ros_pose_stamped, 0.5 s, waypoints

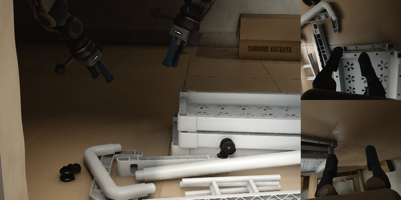R -27 -150 176, -42 42 -81, -71 -71 0, 54. L 79 49 240, 4 -37 -93, -92 36 -18, 31. Base. Camera 1167 38 442, -96 -4 -27, -4 100 0
right_pose: {position: {x: -0.0272, y: -0.1503, z: 0.1762}, orientation: {x: -0.878, y: 0.365, z: 0.287, w: 0.118}}
right_gripper: {position: 0.0540}
left_pose: {position: {x: 0.0795, y: 0.0487, z: 0.2401}, orientation: {x: 0.541, y: -0.819, z: 0.169, w: 0.087}}
left_gripper: {position: 0.0312}
base: {forward: 0.0000, left: 0.0000, turn_left: 0.000}

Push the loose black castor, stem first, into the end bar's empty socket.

right_pose: {position: {x: -0.0257, y: -0.1508, z: 0.1764}, orientation: {x: -0.878, y: 0.365, z: 0.286, w: 0.118}}
left_pose: {position: {x: 0.0810, y: 0.0485, z: 0.2401}, orientation: {x: 0.541, y: -0.819, z: 0.169, w: 0.088}}
base: {forward: 0.1474, left: -0.0250, turn_left: 0.084}
